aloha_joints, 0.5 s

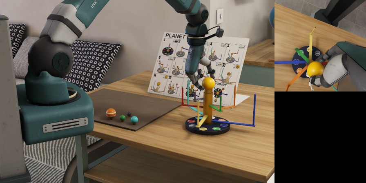R joints -14 37 89 53 -168, 621 118 992, 60 2 -80, -80 -3 -60, 24, tips 15 20 124, 15 73 126, 7 44 72. Torso joints 677. Base. Camera -169 -1032 1372, 40 87 -29, 91 -42 -3
[-0.246, 0.650, 1.558, 0.932, -2.932, 0.25, 0.015, 0.020, 0.124, 0.015, 0.073, 0.126, 0.007, 0.044, 0.072, 0.677, 0.000, 0.000, 0.000]

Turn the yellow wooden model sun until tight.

[-0.275, 0.710, 1.451, 0.979, -2.273, 0.09, 0.016, 0.033, 0.122, 0.017, 0.058, 0.123, 0.007, 0.044, 0.067, 0.677, 0.000, 0.000, 0.000]
